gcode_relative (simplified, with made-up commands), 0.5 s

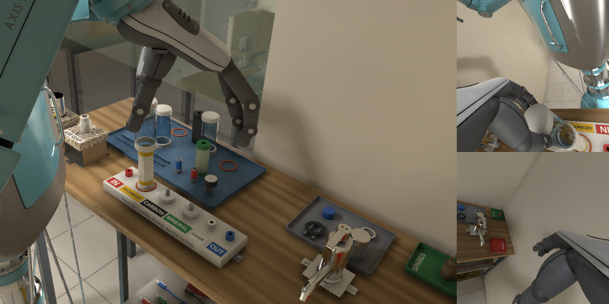R 418 -302 544, 0 0 -100, 100 -1 0, 96, tips 15 -12 123, 21 106 124, 4 106 125. L 299 252 290, -2 0 -100, 0 100 0, 49, tips 15 -13 125, 24 -77 125, 7 -77 125. Base. Camera 425 -706 771, 8 84 -53, 99 -3 10

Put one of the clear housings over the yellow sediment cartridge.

T2 G91 G1 X-0.2 Y-0.7 Z-50.1 A0.0 B0.0 C0.0 S33.9
